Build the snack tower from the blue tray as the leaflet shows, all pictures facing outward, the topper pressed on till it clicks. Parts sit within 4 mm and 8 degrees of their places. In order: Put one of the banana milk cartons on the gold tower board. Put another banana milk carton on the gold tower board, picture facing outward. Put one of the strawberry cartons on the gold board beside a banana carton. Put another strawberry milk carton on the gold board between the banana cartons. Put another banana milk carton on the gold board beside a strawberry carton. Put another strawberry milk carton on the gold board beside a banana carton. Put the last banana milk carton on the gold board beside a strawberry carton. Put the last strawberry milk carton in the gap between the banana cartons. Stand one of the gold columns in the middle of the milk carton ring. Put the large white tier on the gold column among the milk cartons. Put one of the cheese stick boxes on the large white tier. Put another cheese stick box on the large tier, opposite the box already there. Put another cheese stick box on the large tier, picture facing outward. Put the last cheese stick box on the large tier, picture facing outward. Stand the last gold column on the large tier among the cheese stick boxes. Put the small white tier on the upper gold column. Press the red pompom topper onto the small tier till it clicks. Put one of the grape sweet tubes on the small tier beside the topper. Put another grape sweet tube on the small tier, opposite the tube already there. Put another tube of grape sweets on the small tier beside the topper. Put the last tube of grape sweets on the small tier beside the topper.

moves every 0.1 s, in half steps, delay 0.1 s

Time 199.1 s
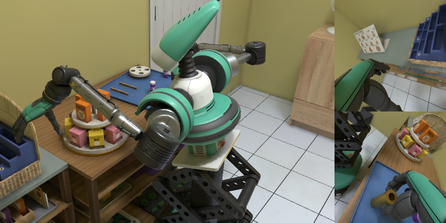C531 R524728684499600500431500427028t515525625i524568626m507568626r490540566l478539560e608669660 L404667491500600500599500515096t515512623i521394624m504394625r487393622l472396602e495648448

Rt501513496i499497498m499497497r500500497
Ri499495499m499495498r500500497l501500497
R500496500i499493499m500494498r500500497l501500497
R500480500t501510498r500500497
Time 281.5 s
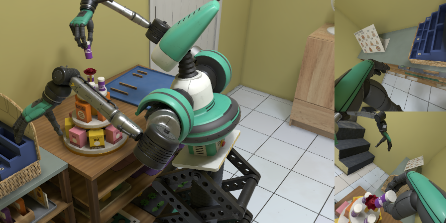C531 R421641610509597478461483410020t515531624i524565625m506566625r490543556l478542551e493642651 L404667490500600500599500515096t515512623i521394624m504394625r487393622l472396602e494648448

R457542466500492500500
R468548475501492501500
R482556490
R494560500
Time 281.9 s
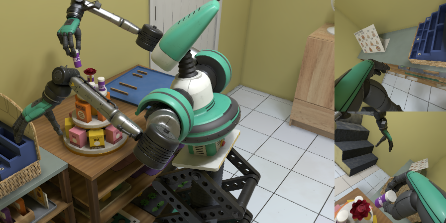C531 R412648603512597478467483407020t515531624i524565625m506566625r490543556l478542551e485642631 L404667490500600500599500515096t515512623i521394624m504394625r487393622l472396602e495648448

R500564506
R503572503
R501578499t503521492m500488495e513548557
R501570499e510538543
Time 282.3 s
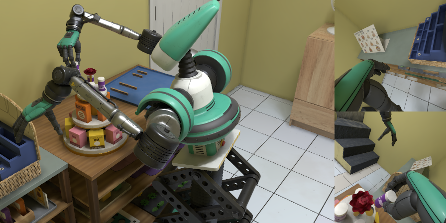C531 R411662603512597479467484407020t515531624i524565625m506566625r490543556l478542551e486652644 L404667491500600500599500515096t515512623i521394624m504394625r487393622l472396602e495648448

R500552500e508528526
R501528501e505516514
hold
hold
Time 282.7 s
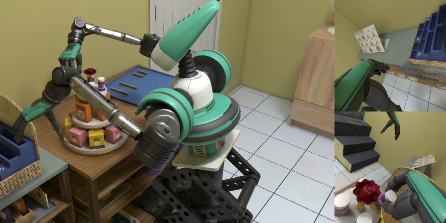C531 R411673603512597479467483407020t516531623i524565625m507566625r490543556l478542551e487658651 L404667490500600500599500515096t515512623i521394624m504394625r487393622l472396602e495648448

hold
hold
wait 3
R507502496503498497500
R513508496509498495500
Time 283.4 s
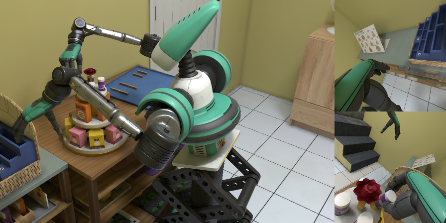C531 R411673603512597479467483407020t516531623i524565625m507566625r490543556l478542551e487658651 L404667490500600500599500515096t515512623i521394624m504394625r487393622l472396602e495648448

R511510497
R504508499
R499506501
R496504501t501521493
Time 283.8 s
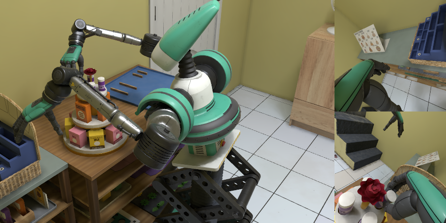C531 R412675602514597482468488406020t516531623i524565625m507566625r490543556l478542551e487658651 L404667490500600500599500515096t515512623i521394624m504394625r487393622l472396602e495648448

R496504501501500501500
R497504500503500506500
R504506499504500513500
R513508496507500519500
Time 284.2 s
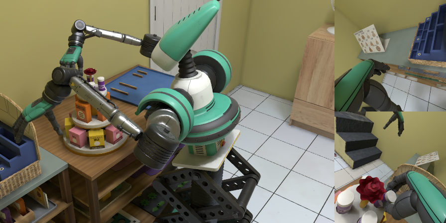C531 R412676602512598484468488406020t515531624i524565625m507566625r490543556l478542551e487658651 L404667490500600500599500515096t515512623i521394624m504394625r487393622l472396602e495648448

R518510496508502523500
R518510496507502521500
R511508497502502514500
hold
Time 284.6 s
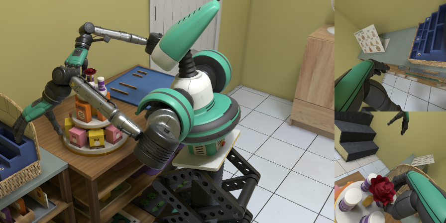C531 R414678602498599488469488406020t515531624i524565625m507566625r490543556l478542551e493660660 L404667490500600500599500515096t515512623i521394624m504394625r487393622l472396602e495648448

hold
hold
Rt501511497i499494498m500494498
Rt500499500i500499500m500499500
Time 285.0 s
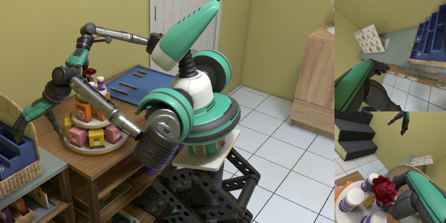C531 R414678602496599488469487406020t515531624i524565625m507566625r490543556l478542551e494660661 L404667490500600500599500515096t515512623i521394624m504394625r487393622l472396602e495648448

Ri500501500m500501500
Rt500499500i500502500m500502500
Rt500499500i500503500m500502500
Rt500498500i500503500m500503500
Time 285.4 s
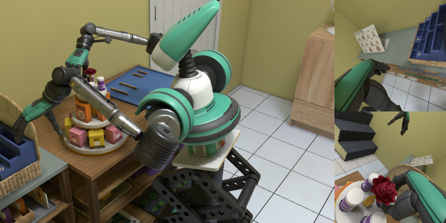C531 R414678602496599488469487406024t515528624i524567625m507568625r490543556l478542551e494661661 L404667490500600500599500515096t515512623i521394624m504394625r487393622l472396602e495648448

Rt500492500i500506500m500506500r500498504l500499503
Rm500505500r500499504
Ri500503500m500502500r500498507l501498506
Rl500499503
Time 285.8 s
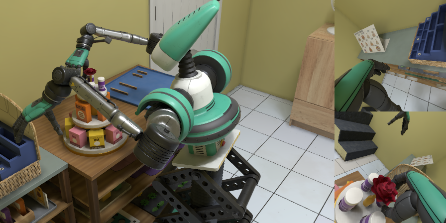C531 R414679602496599488469487406037t515522624i524573625m507574625r490542559l478541553e494661661 L404667490500600500599500515096t515512623i521394624m504394625r487393622l472396602e495648448

R500484500r500500504l500500503
R500458500r500500502l500500502e499472490
R498434510r500500502
R492424524
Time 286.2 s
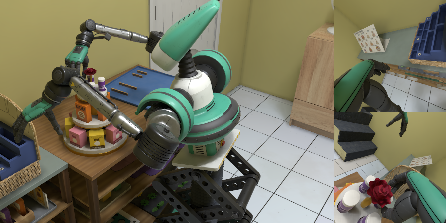C531 R414673602496599488469487406037t515520624i524573625m507573625r490541564l478540557e494658661 L404667491500600500599500515096t515512623i521394624m504394625r487393622l472396602e495648448

R489438552r500499502l501500501
R489464585
R501486606
R523496611l500499501e527498535
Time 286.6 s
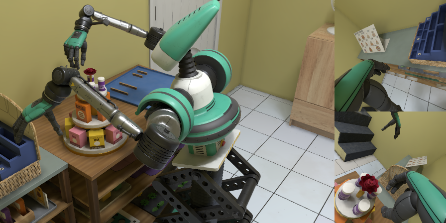C531 R412663615496599488469487406037t515520624i524573625m507573625r490540566l479540559e493653657 L404667490500600500599500515096t515512623i521394624m504394625r487393622l472396602e495648448

R540498606e543500548
R552496602
R554496595
R550498588
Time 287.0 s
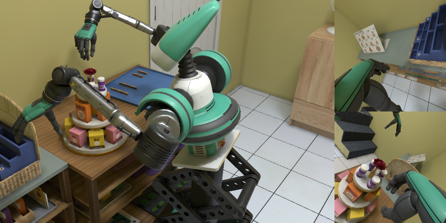C531 R420662636495599488469487406037t515520624i524573625m507573625r490540566l479539559e500653666 L404667490500600500599500515096t515512623i521394624m504394625r487393622l472396602e495648448

R538508575
R524522552
R511526529
R503514511
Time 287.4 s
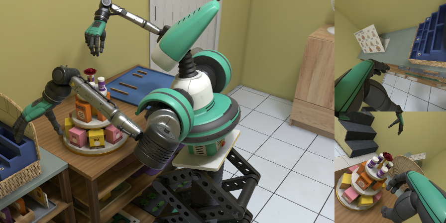C531 R427665650496599488469487406037t515520624i524573625m507573625r490540566l479539559e507656673 L404667490500600500599500515096t515512623i521394624m504394625r487393622l472396602e495648448

R501502501
hold
hold
hold
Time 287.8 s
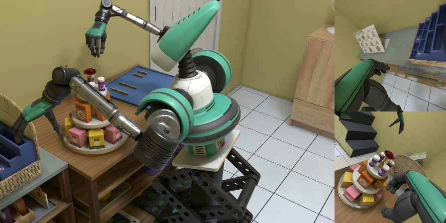C531 R427666651496599488469487406037t515520624i524573625m507573625r490540566l479539559e508657674 L404667490500600500599500515096t515512623i521394624m504394625r487393622l472396602e495648448

hold
hold
hold
hold
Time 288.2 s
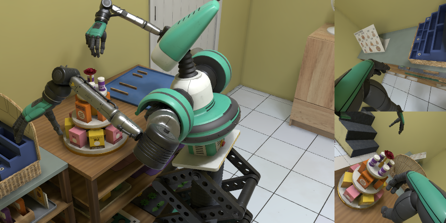C531 R427666651496599488469487406037t515520624i524573625m507573625r490540566l479539559e508657674 L404667490500600500599500515096t515512623i521394624m504394625r487393622l472396602e495648448

hold
hold
hold
hold
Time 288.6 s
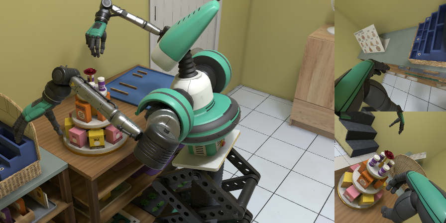C531 R427666651496599488469487406037t515520624i524573625m507573625r490540566l479539559e508657674 L404667490500600500599500515096t515512623i521394624m504394625r487393622l472396602e495648448

done
